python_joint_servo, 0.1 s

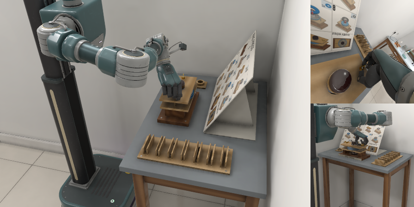R joints 86 19 -102 117 58 -115 145, 450 -27 882, 5 -6 -100, 65 -76 7, 7, tips 17 31 107, 18 63 108, 6 44 74, -10 40 66, -22 39 60. Torso joints 654. Base. Camera 730 -985 1540, -29 77 -56, 95 32 -5
arm.servo_j([1.510, 0.338, -1.780, 2.042, 1.019, -2.004, 2.531])
arm.gripper.move(0.007)
arm.move_thumb(0.017, 0.031, 0.107)
arm.move_index(0.018, 0.063, 0.108)
arm.move_middle(0.006, 0.044, 0.074)
arm.move_ring(-0.010, 0.040, 0.066)
arm.move_little(-0.022, 0.039, 0.060)
torso.move(0.654)
base.move(0.000, 0.000, 0.000)

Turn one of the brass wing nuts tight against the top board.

arm.servo_j([1.534, 0.315, -1.786, 2.012, 1.094, -2.019, 2.595])
arm.gripper.move(0.000)
arm.move_thumb(0.023, 0.036, 0.104)
arm.move_index(0.018, 0.058, 0.107)
arm.move_little(-0.021, 0.040, 0.060)
torso.move(0.649)
